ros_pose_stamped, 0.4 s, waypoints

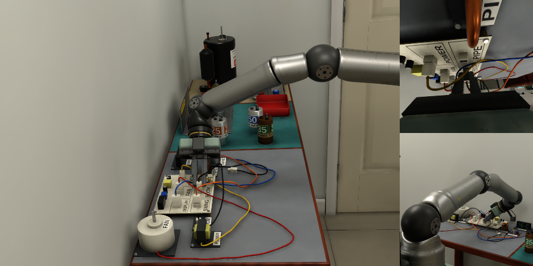R 754 150 40, 0 73 -68, -100 0 0, 13. Camera 590 1291 700, 12 -91 -41, -99 -9 -8
pose: {position: {x: 0.7537, y: 0.1503, z: 0.0405}, orientation: {x: -0.649, y: 0.647, z: 0.282, w: 0.283}}
gripper: {position: 0.0126}

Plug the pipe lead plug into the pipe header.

pose: {position: {x: 0.7537, y: 0.1501, z: 0.0405}, orientation: {x: -0.649, y: 0.647, z: 0.283, w: 0.284}}
gripper: {position: 0.0267}
